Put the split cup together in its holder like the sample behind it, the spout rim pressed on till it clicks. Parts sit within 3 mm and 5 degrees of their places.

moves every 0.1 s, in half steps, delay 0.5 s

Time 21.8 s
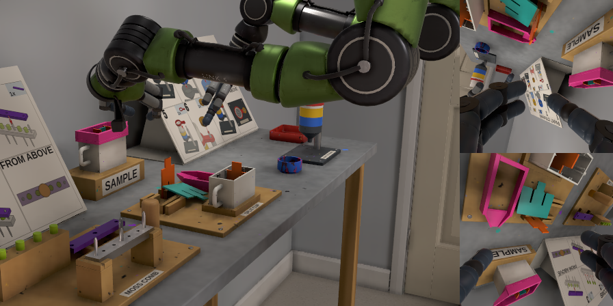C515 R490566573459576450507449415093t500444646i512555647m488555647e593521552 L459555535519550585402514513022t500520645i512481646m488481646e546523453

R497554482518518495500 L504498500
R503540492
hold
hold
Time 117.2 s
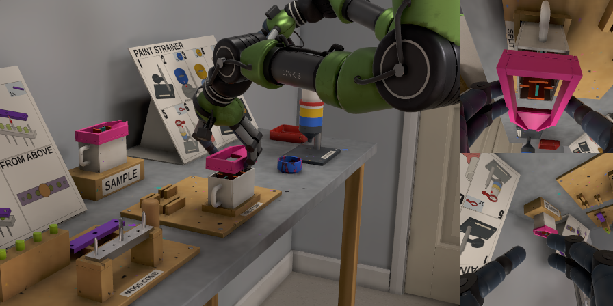C515 R510544627431562462548500412022t500480645i512519647m488519646e603522560 L502579543521588542411500546053t500535644i512465646m488465646e560524444

L500512500
hold
L500502498
hold
hold
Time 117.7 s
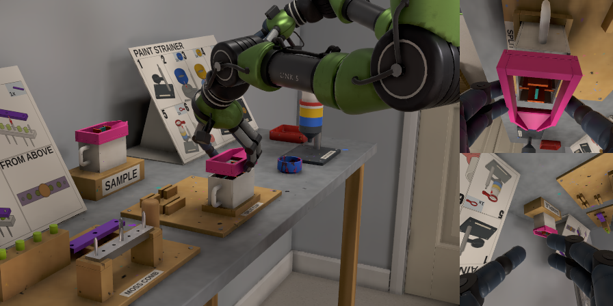C515 R510544627431562462548500412022t500480645i512519647m488519646e603522560 L502581543523588542411502547053t500535644i512465646m488465646e559524445

L500500498500498500500
L500502498
L500508498
L500512498
L500518498
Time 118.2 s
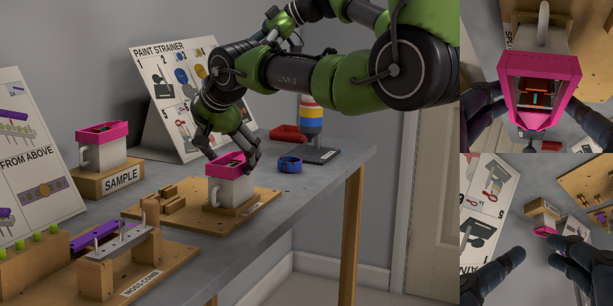C515 R510544627431562462548500412022t500480645i512519647m488519646e603522560 L502582543524588542412502547053t500535644i512465646m488465646e559524446

L502524498
L502528498
L502534498t500469491i500529492m500529492
L502538496t500468489i500528493m500528493
hold
